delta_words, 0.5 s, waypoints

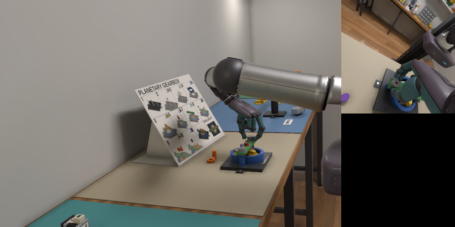R 247 391 1439, 0 100 0, 84 0 -54, 29, tips 15 25 124, 23 69 125, 7 69 125, -10 40 64, -22 40 58. Camera 467, -2 20 98, 100 8 0

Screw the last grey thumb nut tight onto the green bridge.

R near 1 ccw 69 close 1t500501500i500499500m500501500r500500502l500500500
